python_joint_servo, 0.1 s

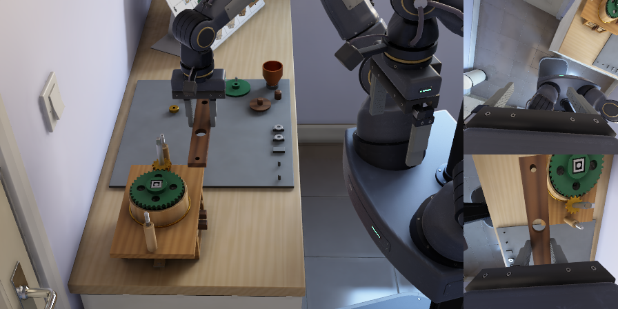R joints 28 28 38 97 -40 69 -48, 464 -250 213, 0 0 -100, 96 -29 0, 37. L joints -23 -11 7 87 -17 112 24, 268 220 493, 0 0 -100, 0 -100 0, 110. Torso joints 583. Base. Camera 653 864 1070, -17 -74 -65, -97 25 -4
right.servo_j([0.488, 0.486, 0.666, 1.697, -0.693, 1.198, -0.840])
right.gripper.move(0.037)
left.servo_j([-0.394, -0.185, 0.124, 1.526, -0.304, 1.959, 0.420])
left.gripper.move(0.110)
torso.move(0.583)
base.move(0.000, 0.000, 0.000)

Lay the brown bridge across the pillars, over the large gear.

right.servo_j([0.344, 0.582, 0.660, 1.506, -0.705, 1.325, -0.793])
right.gripper.move(0.000)
